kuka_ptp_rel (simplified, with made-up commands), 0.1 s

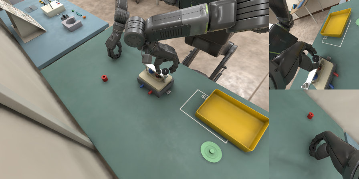R joints 124 76 -121 126 -121 59 -120, 472 -316 16, 0 0 -100, 100 -1 0, 21, tips 15 27 125, 24 63 125, 7 64 125, -11 43 56, -22 42 51. L joints 130 1 -120 66 -40 115 17, 470 56 145, 0 -1 -100, 80 -60 0, 34, tips 15 -22 124, 23 -71 126, 7 -71 126, -10 -41 66, -21 -40 59. Torso joints 177. Base. Camera 795 287 606, -31 -47 -83, -71 69 -13

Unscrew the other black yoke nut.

R: GRIP(6.6)
L: PTP_REL {A1 1.03, A2 0.70, A3 1.68, A4 4.64, A5 -6.24, A6 -1.31, A7 -8.78}
L: GRIP(34.2)
